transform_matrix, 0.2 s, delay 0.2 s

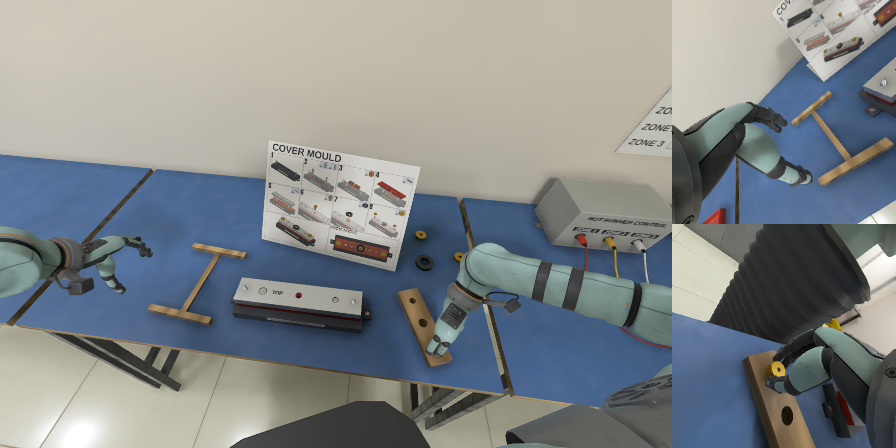R 240 -297 38, -3 5 -100, -51 86 5, 20, tips 12 22 105, 20 54 106, 5 55 106. L 500 274 172, 1 -6 -100, -92 39 -4, 70, tips 13 2 104, 20 -81 105, 5 -81 106. Base. Head -16 45. Camera 98 -22 650, 64 -19 -74, -27 -96 1
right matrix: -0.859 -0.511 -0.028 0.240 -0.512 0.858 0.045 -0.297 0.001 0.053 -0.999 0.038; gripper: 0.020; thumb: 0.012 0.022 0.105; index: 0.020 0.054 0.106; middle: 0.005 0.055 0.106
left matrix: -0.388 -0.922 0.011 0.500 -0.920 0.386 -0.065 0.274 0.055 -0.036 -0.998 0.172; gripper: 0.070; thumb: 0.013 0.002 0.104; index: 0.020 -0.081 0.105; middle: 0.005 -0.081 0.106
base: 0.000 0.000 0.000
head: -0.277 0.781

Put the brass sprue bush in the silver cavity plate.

right matrix: -0.859 -0.511 -0.028 0.240 -0.512 0.858 0.046 -0.298 0.001 0.054 -0.999 0.040; gripper: 0.003; thumb: 0.015 0.045 0.097; index: 0.019 0.045 0.103; middle: 0.004 0.045 0.101
left matrix: -0.388 -0.922 0.011 0.500 -0.920 0.386 -0.064 0.274 0.055 -0.035 -0.998 0.172
